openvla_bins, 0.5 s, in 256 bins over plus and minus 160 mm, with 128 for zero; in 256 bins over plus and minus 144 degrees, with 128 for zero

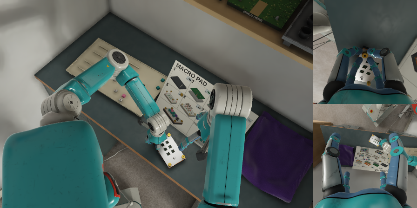R 136 98 736, -4 48 88, -26 -85 46, 126, tips 0 -73 123, 72 0 123, 0 72 123, -72 0 123. L -2 173 1281, -4 48 88, -18 -87 46, 20, tips 0 17 123, 17 0 123, 0 -17 123, -17 0 123. Base. Camera 1245, 4 -48 -88

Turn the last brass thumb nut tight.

128 128 128 128 128 128 255 128 128 128 128 128 128 128 128 128 128 128 128 128 128 128 128 128 128 0 128 123 128 122 128 128 128 134 128 133 128 128 128 128 128
